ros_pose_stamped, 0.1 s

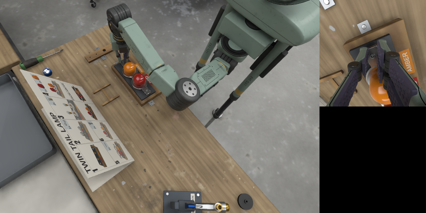R 562 -337 932, 0 0 -100, -87 49 0, 14. Camera 917 151 1714, -37 -23 -90, -71 69 11
pose: {position: {x: 0.5617, y: -0.3371, z: 0.9320}, orientation: {x: -0.503, y: 0.864, z: -0.001, w: 0.001}}
gripper: {position: 0.0139}

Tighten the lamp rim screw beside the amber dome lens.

pose: {position: {x: 0.5639, y: -0.3373, z: 0.9323}, orientation: {x: -0.629, y: 0.778, z: -0.001, w: 0.001}}
